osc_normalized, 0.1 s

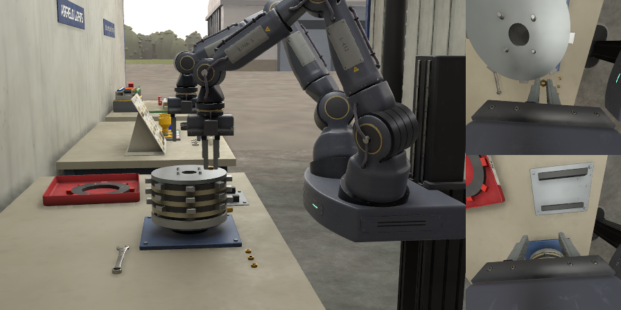R 490 -298 1041, 0 0 -100, -100 0 0, 62. L 437 39 1023, -1 1 -100, -100 3 1, 12. Base. Camera 516 1373 1289, -10 -98 -18, -100 10 0

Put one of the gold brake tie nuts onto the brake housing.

[0.000, 0.000, 0.000, 0.000, 0.000, 0.000, -0.13, 0.044, -0.101, -0.007, 0.001, -0.008, 0.153, 0.85, 0.000, 0.000, 0.000]
